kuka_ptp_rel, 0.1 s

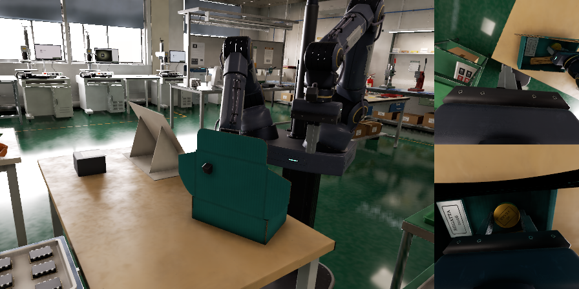R joints -27 65 -17 90 -15 24 31, 527 -46 827, 17 1 -99, 2 -100 0, 55. L joints -24 31 -25 86 -8 66 6, 508 207 1075, 0 -1 -100, 1 -100 1, 0. Torso joints 579. Base. Camera 1269 408 1290, -81 -52 -28, -55 84 4

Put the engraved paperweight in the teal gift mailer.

R: PTP_REL {A1 0.00, A2 0.09, A3 -0.14, A4 0.30, A5 -0.06, A6 -0.84, A7 0.08}
R: GRIP(69.5)
